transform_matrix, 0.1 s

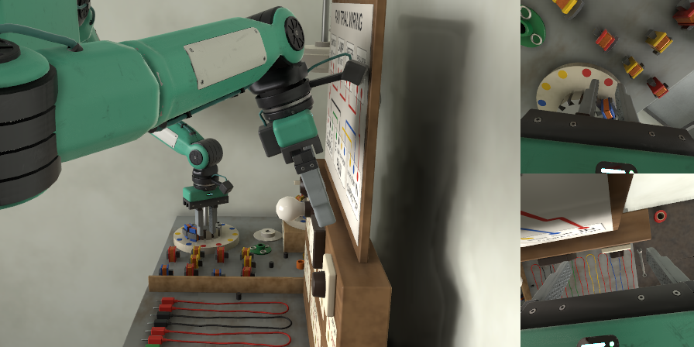R 573 -245 410, 35 0 -94, 0 -100 0, 110. L 347 445 71, -1 0 -100, -86 -51 1, 25. Base. Camera 502 -928 653, -1 96 -30, 100 1 1
right matrix: 0.938 0.001 0.347 0.573 0.001 -1.000 0.000 -0.245 0.347 0.001 -0.938 0.410; gripper: 0.110
left matrix: 0.511 -0.860 -0.005 0.347 -0.860 -0.511 -0.001 0.445 -0.002 0.005 -1.000 0.071; gripper: 0.025
base: 0.000 0.000 0.000

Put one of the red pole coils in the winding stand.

right matrix: 0.938 0.001 0.347 0.574 0.001 -1.000 0.001 -0.246 0.347 -0.001 -0.938 0.409
left matrix: 0.182 -0.983 -0.002 0.375 -0.983 -0.182 -0.007 0.415 0.007 0.003 -1.000 0.070
